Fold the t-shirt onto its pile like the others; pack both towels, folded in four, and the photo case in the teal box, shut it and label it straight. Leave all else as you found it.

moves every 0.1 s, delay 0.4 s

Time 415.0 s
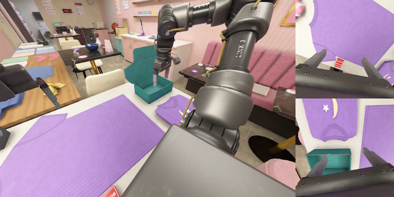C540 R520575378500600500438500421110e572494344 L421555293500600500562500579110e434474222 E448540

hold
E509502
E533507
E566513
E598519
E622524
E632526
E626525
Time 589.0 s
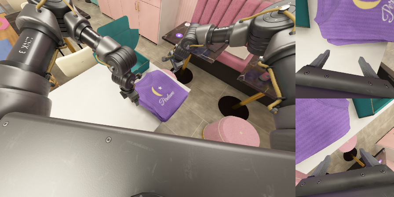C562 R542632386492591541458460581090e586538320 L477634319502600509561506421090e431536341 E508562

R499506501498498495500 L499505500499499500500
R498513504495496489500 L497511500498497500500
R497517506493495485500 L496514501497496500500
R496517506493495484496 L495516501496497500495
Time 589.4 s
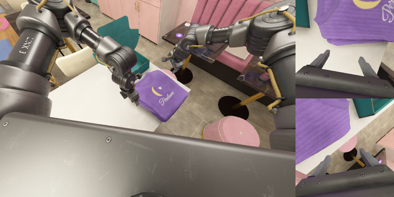C562 R542633386492591541458460581090e586538320 L477634319502600509561506421090e431536341 E508562

R497517505493495485500 L496515501497497501500
R498518505492495485497 L497515500497497501500
R499517505492495485500 L497515500497497500500
R498517505492495485500 L496515500497497500500
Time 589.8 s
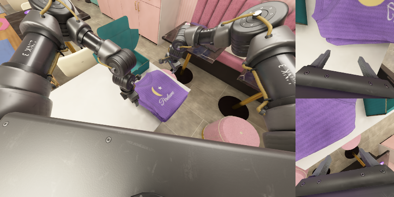C562 R541638387504594534449472581083e575540322 L476639319502600506564503423082e429539341 E508562

R496516503495496490500 L497516501
R495515501 L499517500499499500497
R501516500 L501517500
R502517500500500500500 L502516500
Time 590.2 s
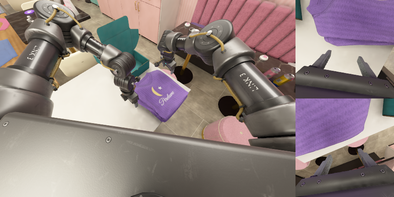C562 R540645389521595524439493579080e553550323 L474645320501600501567500426082e426545342 E508562

R500518499e482539487 L502517500
R499518497e485535488 L500517500e505511500
R497512496e493517494 L501512502e505507500
R497505496e499502499 L504504504
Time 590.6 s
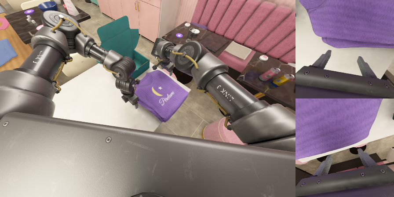C562 R539651390526594522437499577080e540562319 L474652320500600499568499427082e426551342 E508562

R495501495e501494502 L506500504
R495500494e505491504 L506500505
R494500495e506489506 L505500505
R494500495e507488506 L504500506
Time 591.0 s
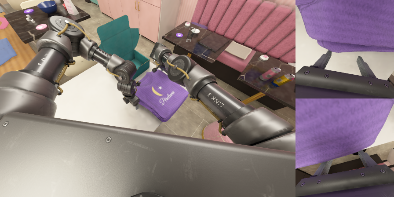C562 R539656389526594522437500578080e536572315 L475656320500600500568499427079e427555341 E508562

R495500494 L505500506
R494499494 L505500505
R494500493 L505500504
R494500493 L505500505
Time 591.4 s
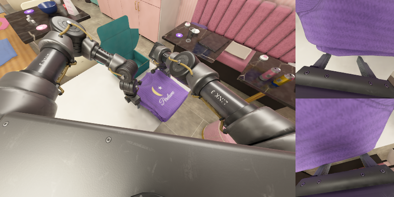C562 R536657387526594522437500578080e537570317 L477657322501600499568499427079e428555342 E508562

R494499494 L505500505
R494500494 L505499505
R496500495 L504499504
hold
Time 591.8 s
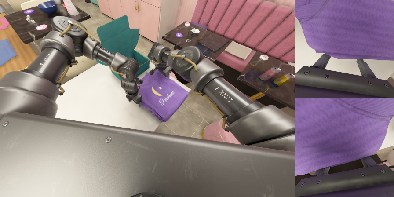C562 R534657384526594522437500578080e539566318 L479657325500600500569499427079e429555342 E508562

R497502498
L504499502
hold
hold
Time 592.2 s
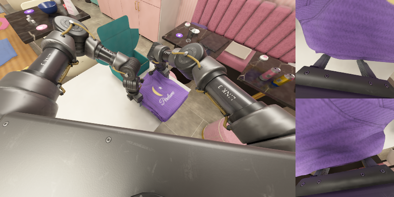C562 R533656383527594522437500577080e541564319 L480657326500600499569500428079e431555342 E508562

hold
hold
hold
hold
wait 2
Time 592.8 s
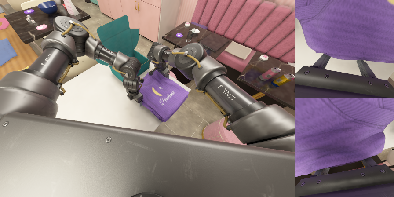C562 R533656383527594522436500577080e540564319 L480657326500600499569500428079e431555342 E508562

hold
hold
hold
hold
hold
hold
hold
hold
hold
hold
hold
hold
L502499501
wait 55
R500502501 L499499498
R503501504 L496498496
R505500506 L495497495
R506497507 L495497495
R505495505 L496495495
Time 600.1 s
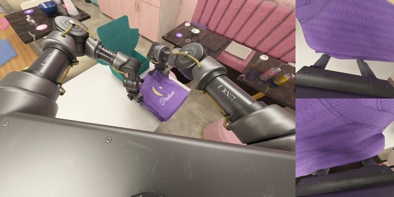C562 R533656383527594522437500578080e540564319 L480657326500600499569499427079e431555342 E508562

R505491505 L496491495
R504485504 L497485496
R504480503 L498480497
R503478503 L498478498
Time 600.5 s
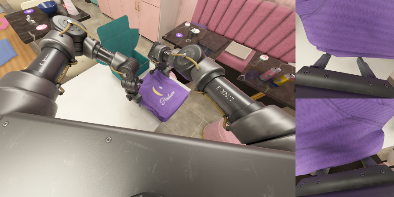C562 R534656385526594522437500578080e540565318 L479656324501600500569499427079e429554342 E508562

R503478502 L497478497
R502480501 L497481496
R502483499500501500500 L496484496500501501500
R502486497500502501500 L495487495500503501500
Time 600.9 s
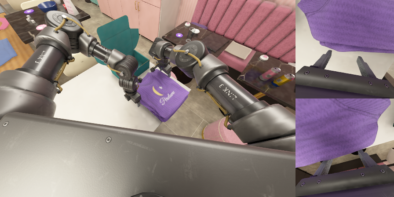C562 R536651386526594522437500577080e541561320 L477651323501600500568499427079e428550342 E508562

R504487496500504502500 L495487494500505500500e497485499
R505488493500505503500 L496488493500506500500
R506488491500507504497 L495488491500508500497
R508489488500508504500 L495489490500510500500
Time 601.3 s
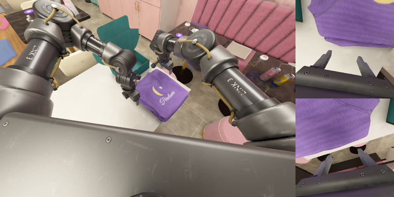C562 R537643387526594522437500578080e544554321 L476643322500600500568500427079e426544342 E508562

R509489487500510505500 L494489489500512500500
R509491484500511506500 L494490489500513500500
R510491483500513507496 L493491487500515500496
R511492481500514507500 L493492486499516500500
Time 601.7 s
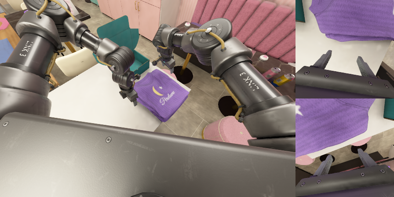C562 R538638384524595520443497582077e551548323 L474638319500600500562500421079e426539341 E508562

R511493480500514507497e533488498 L493493486500517500500
R511494478499515507500 L492494486500518500500
R511495478499515507500 L492496486500518500500
R507497485499510505500 L495497491500512500500
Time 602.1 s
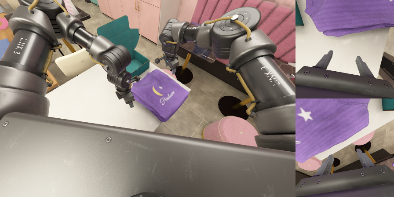C562 R542634378519596518456493590073e564543323 L472634314500600500547500412072e425536341 E508562

R503499494499504502500 L498499496500505501497
hold
hold
hold
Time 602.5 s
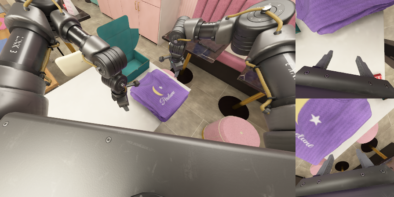C562 R546631370513598514476489597070e577539322 L468631309501600500523500403072e424534340 E508562

hold
hold
hold
hold
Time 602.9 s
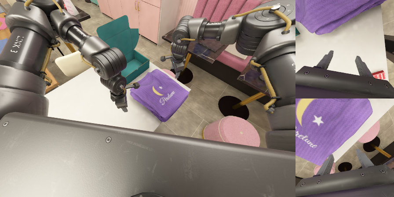C562 R547631368512598513480490597070e580539322 L468631308500600500519500402069e425534340 E508562

R501500500 L502500499
R502500499
hold
R501500500
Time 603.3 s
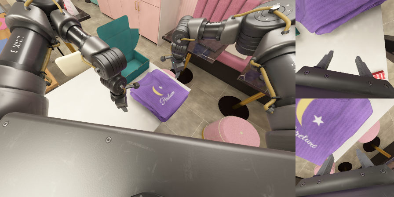C562 R547631368512598513480490597070e579539322 L468631308500600500519500402069e425534340 E508562

hold
L500500500
L501503504500497500496
L503510512500490500500
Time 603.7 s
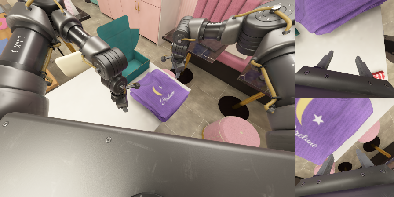C562 R548631368512598513480490597070e580539322 L468631308500600500519500402069e426534341 E508562

L504517519500484500491
L504521523500481500500
L504521523500481499495
L504520523500481499500e494513500
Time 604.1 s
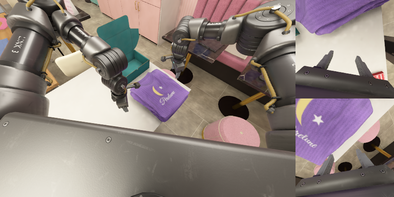C562 R548631368512598513480490597070e580539322 L469632309500600500522500402067e426534341 E508562

L504519520500483500500e500513500
L505518513501487500500
L504518507501491500500
L504517505500493500500
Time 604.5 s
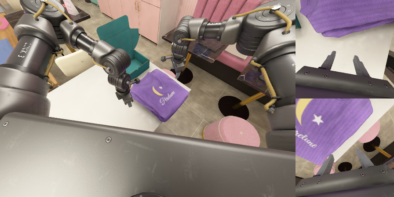C562 R548631368512598513480490597070e580539322 L470640317500600499546499411055e422541341 E508562

L503517505500494500500
L504516505500494500500
L504514505500494500500
L506508506
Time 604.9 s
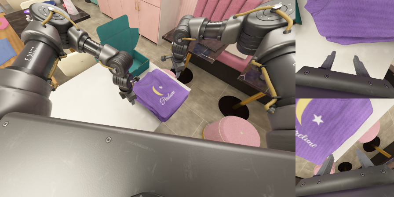C562 R548630368512598513480490597070e580538322 L472647323500600500561500420055e422546341 E508562

L507502507
L508499508
L507499508
L507500507
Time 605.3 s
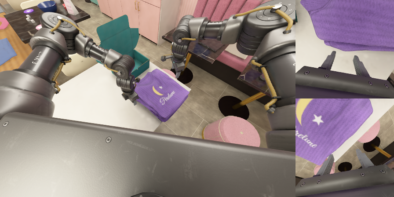C562 R548630368512598513480490597070e580538322 L474653325500600499567499426055e424552341 E508562

L507500508
L507500507
L508500508
L508500507
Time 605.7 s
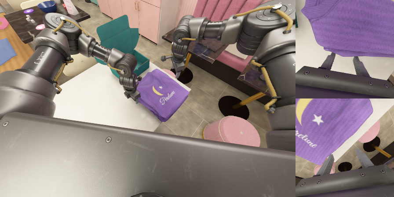C562 R548630368512598513480490597070e580538322 L477653328500600499567499426055e426553342 E508562

L508500508
L508500508
L507500507
hold
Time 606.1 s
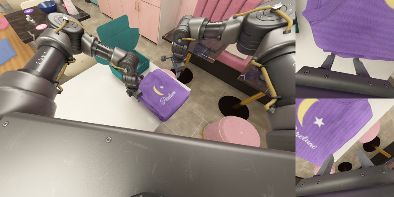C562 R548630368512598513480490597070e580538322 L480653331500600499567500426055e428552342 E508562

hold
L500500500
hold
hold
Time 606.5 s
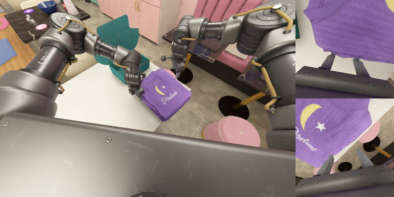C562 R548630368512598513480490597070e580538322 L482653334500600499567500426055e431552342 E508562

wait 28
L498498497
L496495495e497493500
L494490494500502500500
L494484493500505500500
L495477492500509500500
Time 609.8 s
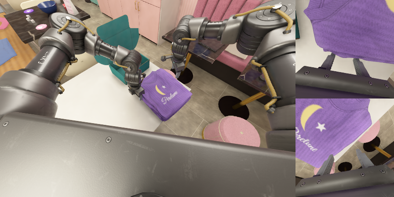C562 R548630368512598513480490597070e580538322 L482653334500600499567500426055e431552342 E508562

L495472493500513500500
L494474492500516500500
L491479491500516500500
L488483490500516500500
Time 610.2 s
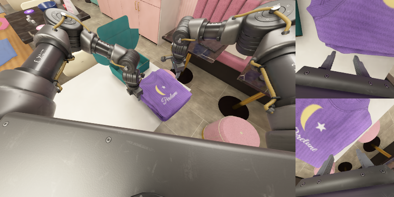C562 R548631368512598513480490597070e580539322 L480649331500600500564500423055e429550342 E508562

L485485489500516500500
L482486488500516500500
L479487487500517500503e483486495
L476488486500517500500
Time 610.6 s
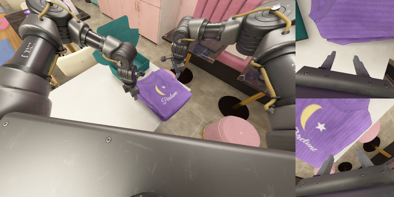C562 R548631368512598513480490597070e580539322 L477639328500600500546500411055e426542341 E508562

L473490484499518500500
L469492483499518500500
L467493483500518500500
L471495486500515501500
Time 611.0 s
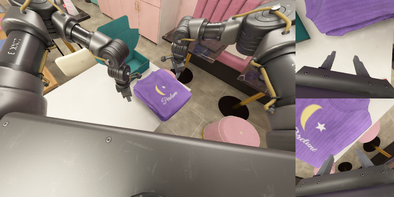C562 R548631368512598513480490597070e580539322 L469634323500600500524500403055e419536340 E508562

L477498488500512501500
L481500489499511500503e489485493
L483499491500510500500e502461493
L488498496e510463494
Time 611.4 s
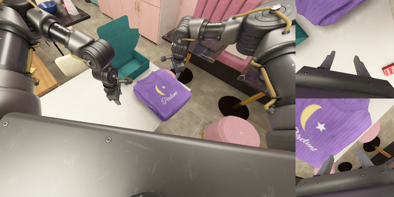C562 R548631368512598513480490597070e580539322 L457630316501600500500500400058e408533337 E508562

L495498498e506482497
Le502496499
hold
hold
